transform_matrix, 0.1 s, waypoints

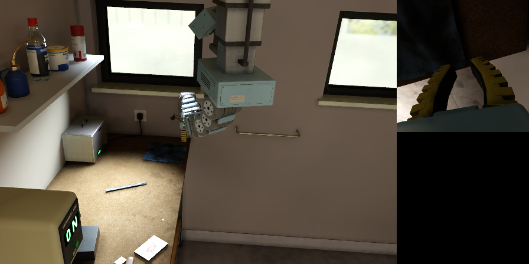R 785 14 56, 0 0 -100, 94 -34 0, 27. Base. Camera -1181 421 1085, 87 -22 -44, -23 -97 4
matrix: 0.336 0.942 -0.002 0.785 0.942 -0.336 0.000 0.014 -0.001 -0.002 -1.000 0.056; gripper: 0.027
base: 0.000 0.000 0.000

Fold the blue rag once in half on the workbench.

matrix: 0.336 0.942 0.016 0.786 0.942 -0.337 -0.001 0.007 0.004 0.015 -1.000 0.016; gripper: 0.026
